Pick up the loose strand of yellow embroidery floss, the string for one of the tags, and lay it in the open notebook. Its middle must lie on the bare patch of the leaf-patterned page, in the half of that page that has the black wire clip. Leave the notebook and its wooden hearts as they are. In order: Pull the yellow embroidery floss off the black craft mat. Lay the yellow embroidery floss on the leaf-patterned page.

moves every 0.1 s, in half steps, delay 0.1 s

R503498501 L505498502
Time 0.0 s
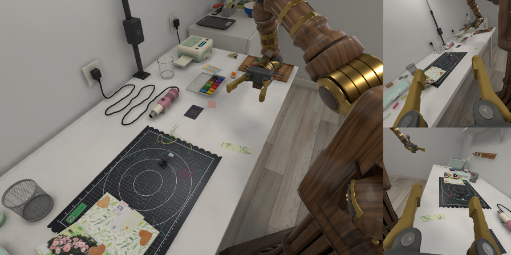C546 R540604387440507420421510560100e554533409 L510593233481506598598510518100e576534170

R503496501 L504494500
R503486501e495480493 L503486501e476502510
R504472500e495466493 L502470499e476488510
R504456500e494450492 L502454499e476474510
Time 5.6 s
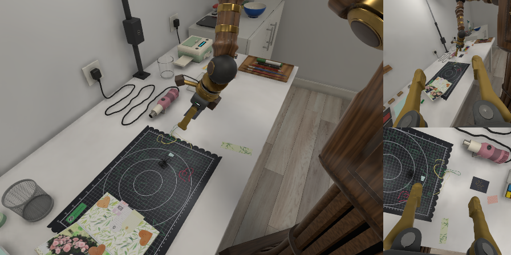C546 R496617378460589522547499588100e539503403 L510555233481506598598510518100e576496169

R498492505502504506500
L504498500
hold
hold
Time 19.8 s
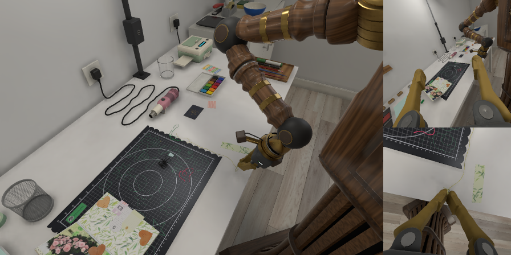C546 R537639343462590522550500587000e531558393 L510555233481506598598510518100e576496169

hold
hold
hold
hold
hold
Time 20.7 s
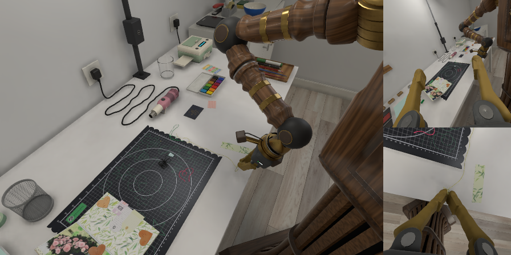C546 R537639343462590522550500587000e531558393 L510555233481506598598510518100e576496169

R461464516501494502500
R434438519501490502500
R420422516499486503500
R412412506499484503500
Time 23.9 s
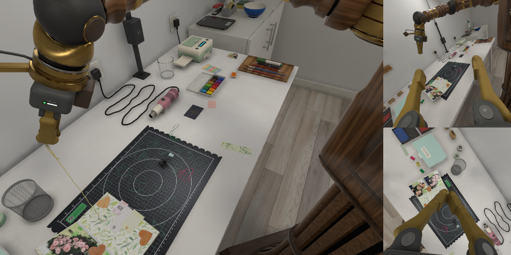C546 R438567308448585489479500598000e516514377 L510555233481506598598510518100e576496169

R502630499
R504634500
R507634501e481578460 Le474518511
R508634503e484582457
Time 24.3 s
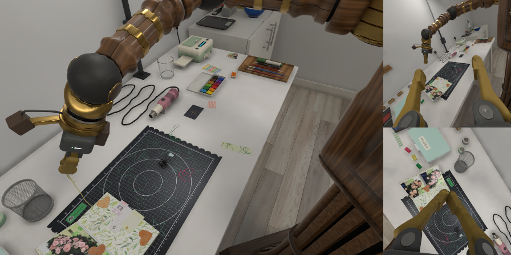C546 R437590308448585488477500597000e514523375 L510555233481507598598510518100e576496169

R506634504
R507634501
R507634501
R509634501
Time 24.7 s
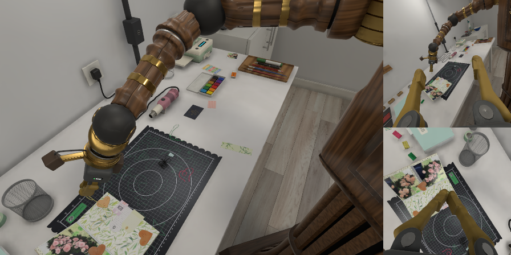C546 R437613308448585488477500597000e513535372 L510555233481506598598510518100e576496169

R508630503
R508614503
R508592503500500500500
R510566502
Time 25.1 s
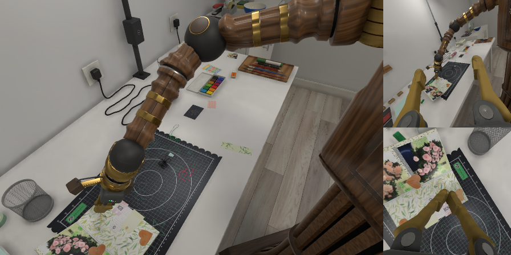C546 R437635308448585487477500597000e513547365 L510555233481507598598510518100e576496169

R510546502
R510530502
R508518503
hold
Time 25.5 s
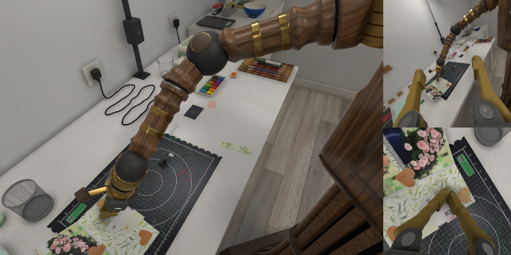C546 R437644308448585487477500597000e514553361 L510555233481506598598510518100e576496169

hold
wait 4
R510494502
hold
hold
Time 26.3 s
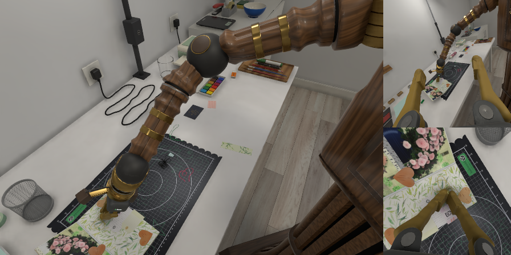C546 R437645308448585487476500597000e514554360 L510555233481506598598510518100e576496169

hold
hold
hold
hold
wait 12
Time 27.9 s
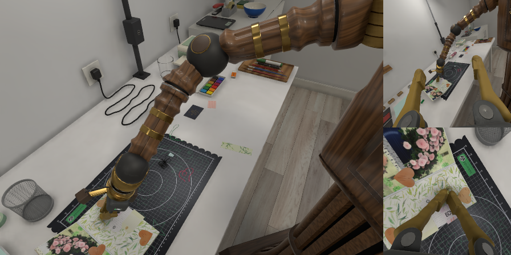C546 R437645308448585487477500597000e514554360 L510555233481506598598510518100e576496169

hold
hold
hold
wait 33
R510498502502500499522
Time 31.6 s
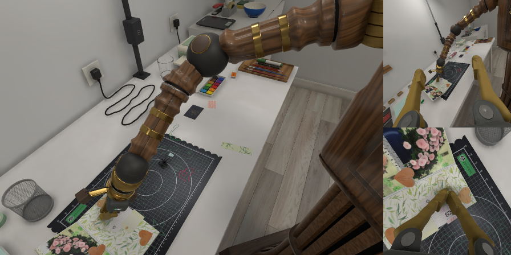C546 R437645308448585487477500597000e514554360 L510555233481506598598510518100e576496169

R510496502
hold
hold
R512494504500500500512
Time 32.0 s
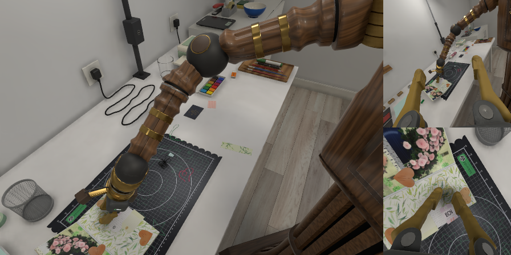C546 R437645308448585488476500597022e514554360 L510555233481506598598510518100e576496169

R514490503
R521476504500500500518e500506496
R531460507
R544438512500500500526
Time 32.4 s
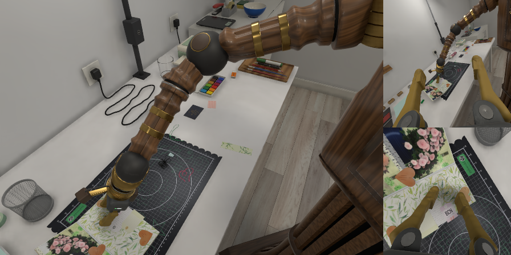C546 R438643308448585488476500597044e514553361 L510555233481506598598510518100e576496169

R556420516
R563414515500500500520
R563420515
R550440512
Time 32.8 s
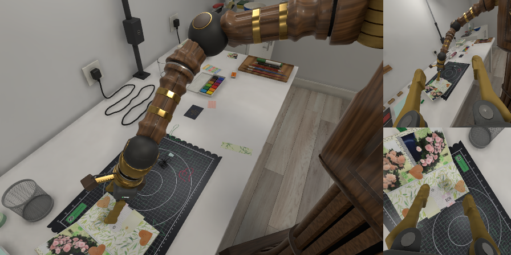C546 R446631310448584487476500597080e515546373 L510555233481506598598510518100e576496169

R531466507
hold
hold
hold
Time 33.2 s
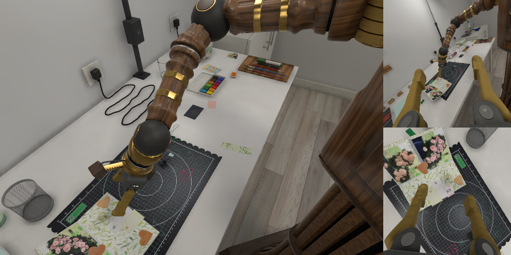C546 R451624311448584487476500597080e517542378 L510555233481506598598510518100e576496169

R505498502
hold
hold
hold
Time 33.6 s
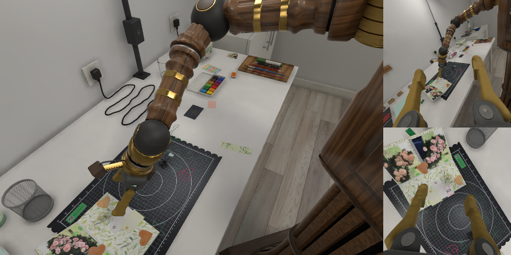C546 R451623312448585487476500597080e517541378 L510555233481506598598510518100e576496169

hold
hold
hold
hold
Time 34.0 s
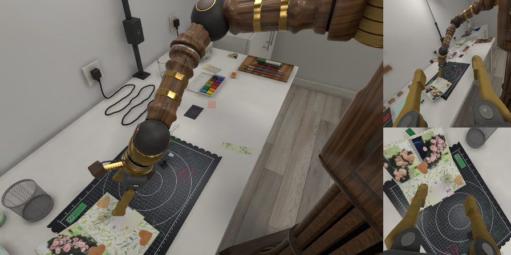C546 R451623312448585487476500597080e517541378 L510555233481506598598510518100e576496169

done
